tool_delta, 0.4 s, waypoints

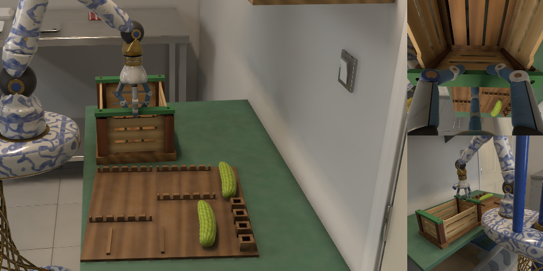R -208 770 1798, 1 100 -9, 94 -4 -34, 46, tips 0 -30 146, 26 18 146, -27 15 150. Base. Camera 956, 1 43 90, 100 -2 0

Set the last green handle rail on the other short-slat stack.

R501500509500500500486t500502500i495501499m511493497 B500500500
